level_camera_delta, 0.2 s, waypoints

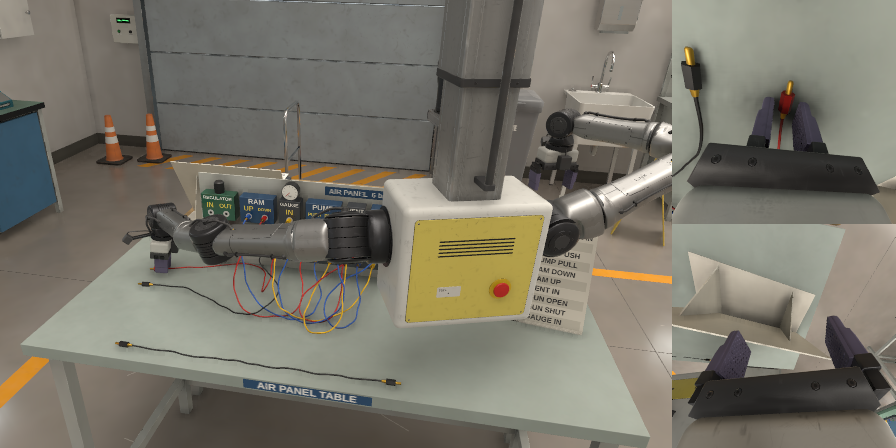R 620 500 1359, 0 100 0, 99 0 15, 94. L -518 812 1387, -11 99 -1, -7 0 100, 26. Base. Camera 828, 1 43 90, 100 -3 0

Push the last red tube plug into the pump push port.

R500499500 L500504500499499500474 B500500500
